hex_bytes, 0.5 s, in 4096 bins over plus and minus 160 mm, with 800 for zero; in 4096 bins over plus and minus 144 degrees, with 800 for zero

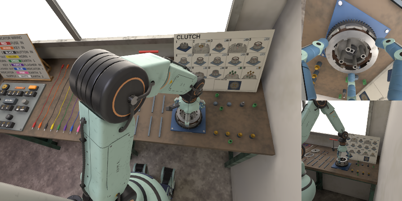R 50 732 319, 0 100 1, 20 -1 98, 103, tips 0 -59 146, 52 29 147, -52 29 146. Base. Camera 810, -16 87 47, 98 18 0

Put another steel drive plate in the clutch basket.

8008008008008008003488007B27FF84F8307FC7AD83C7FB800800800
